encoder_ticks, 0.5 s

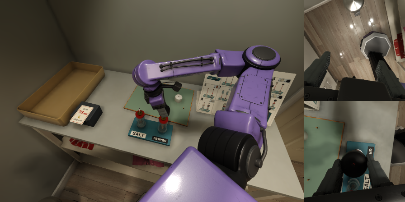R joints 143 75 39 133 -33 -129 49, 327 -333 212, -23 -25 -94, -75 66 0, 48. L joints 170 -17 -49 100 52 -104 -17, 364 434 458, 0 0 -100, 0 -100 0, 94. Torso joints 829. Base. Head -43 50. Camera 106 -53 682, 47 -45 -76, -69 -73 0
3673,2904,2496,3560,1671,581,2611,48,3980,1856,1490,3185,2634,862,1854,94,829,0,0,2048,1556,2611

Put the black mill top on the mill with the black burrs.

3664,2908,2493,3564,1655,589,2608,39,3979,1857,1490,3185,2634,862,1854,94,829,0,0,2048,1556,2611
